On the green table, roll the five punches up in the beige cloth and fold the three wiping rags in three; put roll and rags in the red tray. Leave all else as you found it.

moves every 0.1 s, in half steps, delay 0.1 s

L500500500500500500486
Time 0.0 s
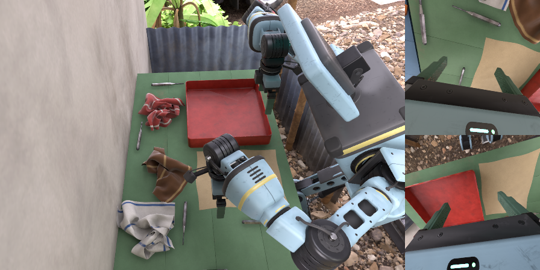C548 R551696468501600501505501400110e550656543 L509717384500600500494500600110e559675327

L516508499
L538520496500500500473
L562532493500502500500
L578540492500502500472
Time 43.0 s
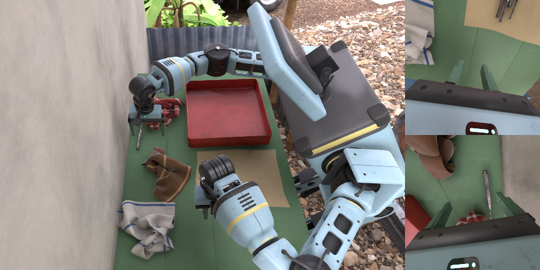C548 R446743471500600500400500499103e510686514 L506725374500600500600500505040e550683312

R494530500
R496522500
R498512500
hold
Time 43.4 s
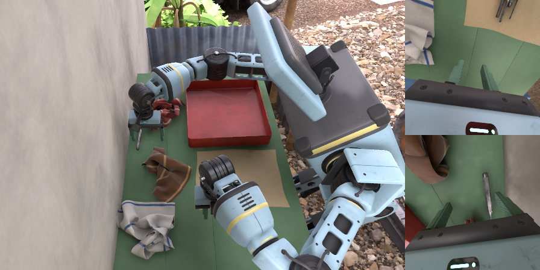C548 R445749471500600500400500499100e510689512 L506725374500600500600500505040e550683312

hold
R498500500500500500491
R498500500500500500478
R498500498
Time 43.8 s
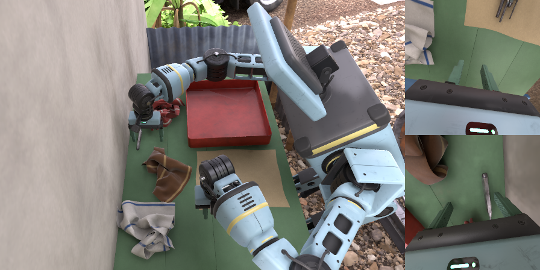C548 R445749471500600500400500499081e510689512 L506725374500600500600500505040e550683312

R496500500500500500482
R494500500
hold
hold
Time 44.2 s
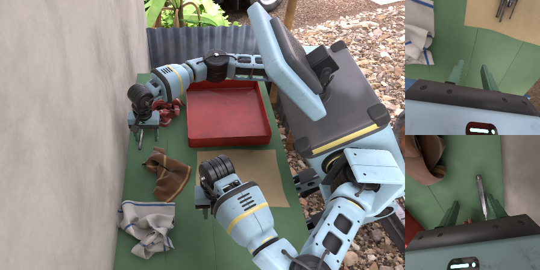C548 R444749471500600500400500499063e510689511 L506725374500600500600500505040e550683312

hold
R498500500500500500487
hold
hold
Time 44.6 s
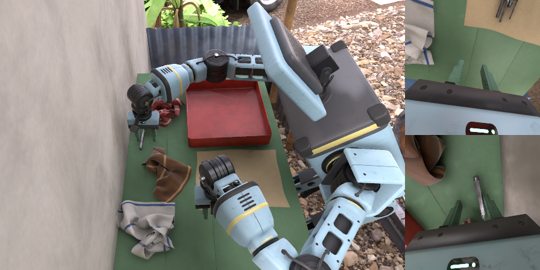C548 R444749471500600500400500499050e510689510 L506725374500600500600500505040e550683312

hold
R500500500500500500486
hold
hold
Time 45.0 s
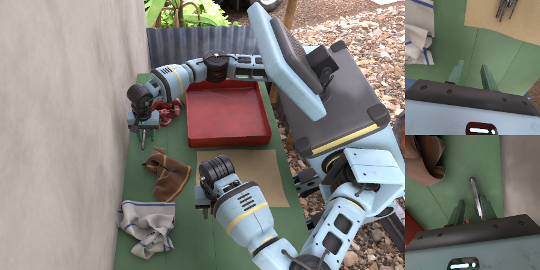C548 R444749471500600500400500499036e510689510 L506725374500600500600500505040e550683312

hold
R500500500500500500486
hold
hold
hold
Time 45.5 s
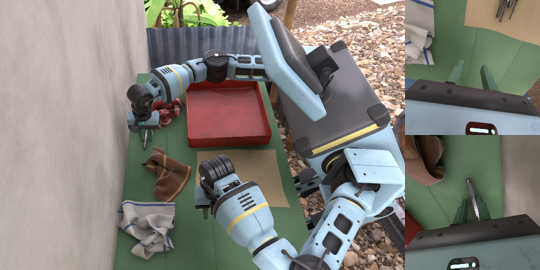C548 R444749471500600500400500499022e510689510 L506725374500600500600500505040e550683312

R498500500500500500487
hold
R500500500
hold
R500500500500500500493
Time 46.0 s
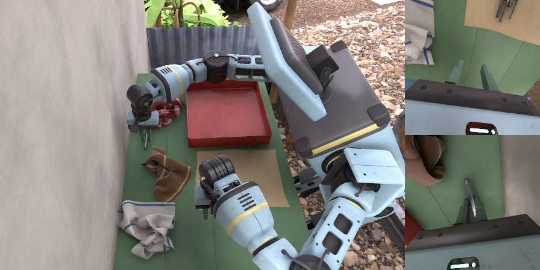C548 R444749471500600500400500499013e510689510 L506725374500600500600500505040e550683312

R500500500500500500494
R500500500500500500494
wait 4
R500492496
R502482492
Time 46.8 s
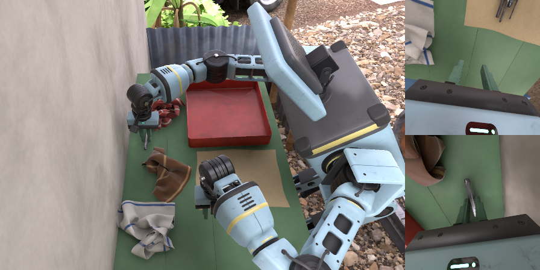C548 R444749470500600500400500499013e510689510 L506725374500600500600500505040e550683312

R503474486
R503470482
R503468480
R507464478
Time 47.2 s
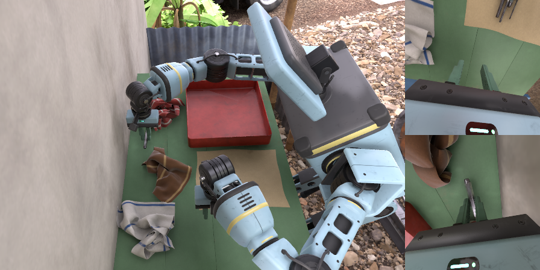C548 R444743467500600500400500499013e510687508 L506725374500600500600500505040e550683312

R521454473500500504500
R540448466500498506500
R558450461500496508500e508460538
R570460457500496508500e510462537
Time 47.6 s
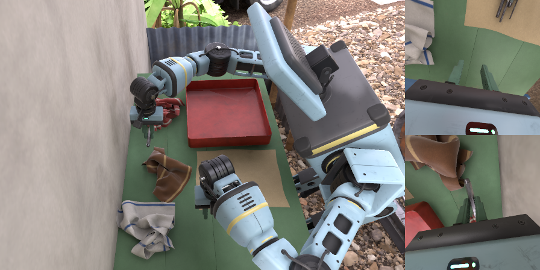C548 R452732459495600500400495497013e511679512 L506725374500600500600500505040e550683312

R574478457500498508500
R574496457500498508500
R574500455500498510500
R580504454500498510500
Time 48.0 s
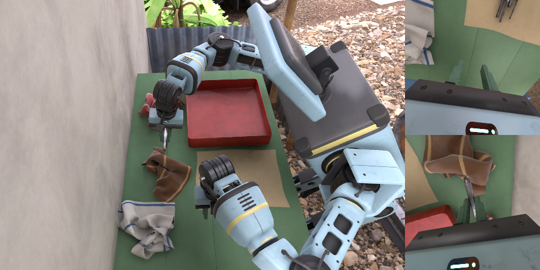C548 R468729450487599499401487496013e513674518 L506725374500600500600500505040e550683312

R584504452500500510500
R586504452500500510500
R588506452500500510500
R586506454499500512500
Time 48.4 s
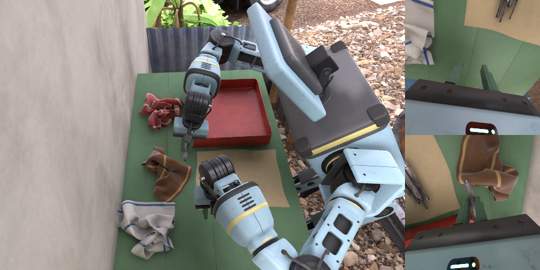C548 R485730441480598499402480496013e513672517 L506725374500600500600500505040e550683312

R584506454500498510500
R582506456500498510500e502478456
R576508459500500508500
R568508465500500508500
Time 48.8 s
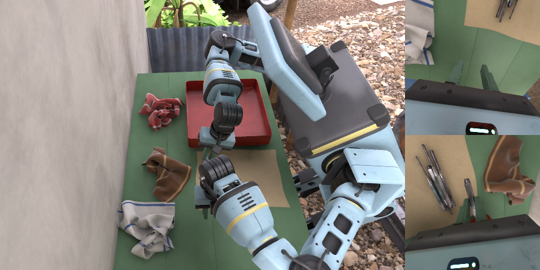C548 R505731430471596498405471495013e513667506 L506725374500600500600500505040e550683312

R557508471500500506500
R549506474500500506500
R537508480
R527510487500500502500
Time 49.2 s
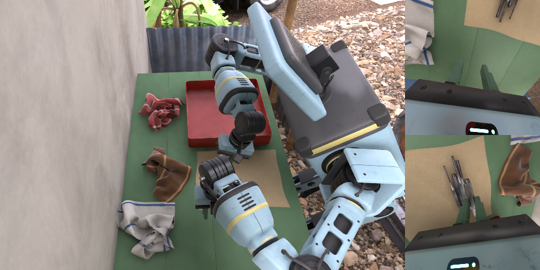C548 R516733424466594498406466495013e514666498 L506725374500600500600500505040e550683312

R516514493
R510516494
R506520496
R504526498
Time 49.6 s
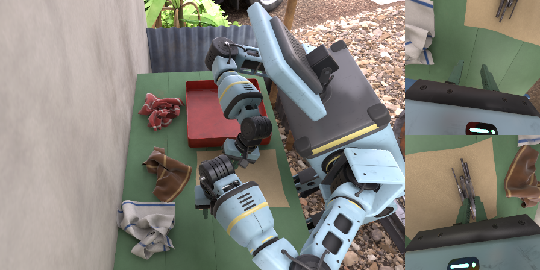C548 R519736423466594498406466495013e514668495 L506725374500600500600500505040e550683312

R504528498
R504526498
R504522498
R502518500
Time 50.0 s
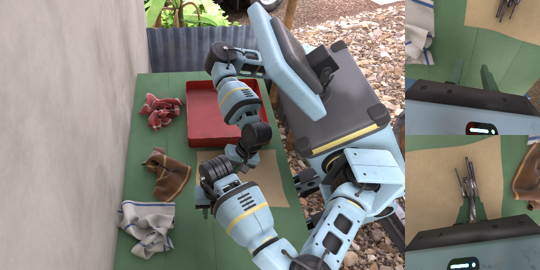C548 R520742422466594498406466495013e513671494 L506725374500600500600500505040e550683312

hold
R500502500
hold
hold
R500500500500500500507
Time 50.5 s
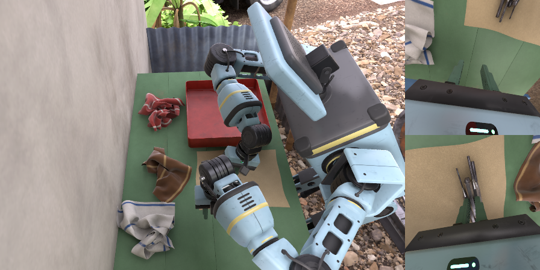C548 R520743422466594498406466495013e513672494 L506725374500600500600500505040e550683312

hold
R500500500500500500510
R500500500500500500507
hold
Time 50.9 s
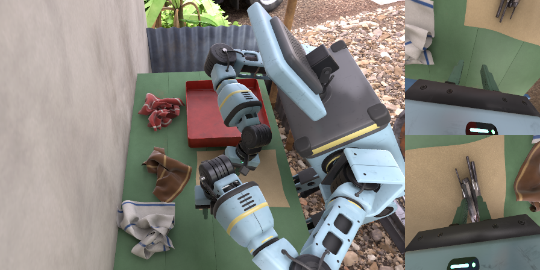C548 R520743422466594498406466495023e513672494 L506725374500600500600500505040e550683312

hold
hold
hold
hold
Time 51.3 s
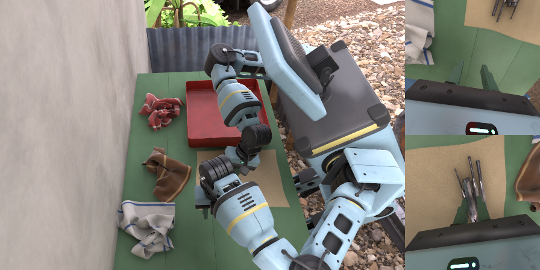C548 R520743422466594498406466495020e513672494 L506725374500600500600500505040e550683312

hold
hold
hold
hold
R502488500 L498500502
